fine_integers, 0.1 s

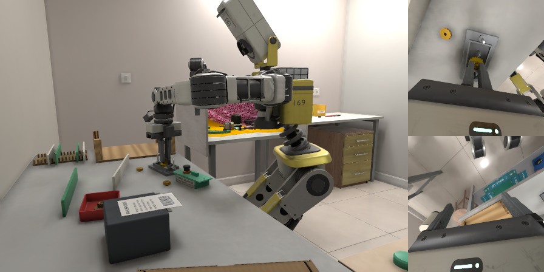R 309 -171 915, 0 0 -100, 0 100 0, 110. L 417 175 788, 0 0 -100, -81 -58 0, 10. Base. Camera 284 1124 1022, 0 -99 -17, -100 1 -2
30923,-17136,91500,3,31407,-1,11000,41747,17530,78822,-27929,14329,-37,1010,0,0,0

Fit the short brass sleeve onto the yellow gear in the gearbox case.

30952,-17133,91509,2,31413,-3,11000,41756,17532,78635,-27962,14346,82,2211,8,3,1
